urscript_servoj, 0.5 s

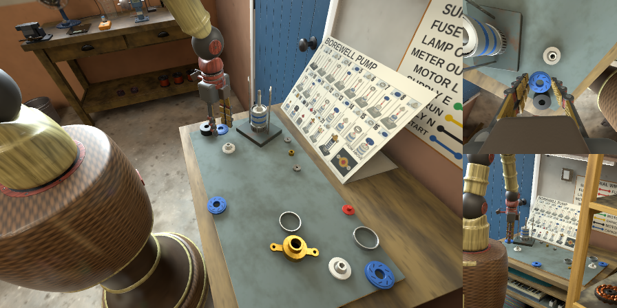R joints 3 14 38 102 0 25 70, 513 -24 68, 1 0 -100, -96 -28 -1, 52. Torso joints 299. Base. Camera 218 -561 555, 36 59 -72, 81 -58 -8
servoj([0.0515, 0.2433, 0.6695, 1.7757, 0.0030, 0.4373, 1.2278])
rq_move(155)
set_torso([0.299])
set_base([0.000, 0.000, 0.0000])

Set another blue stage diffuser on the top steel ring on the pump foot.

servoj([0.0820, 0.1511, 0.5372, 1.7413, 0.0049, 0.7037, 1.0208])
rq_move(164)
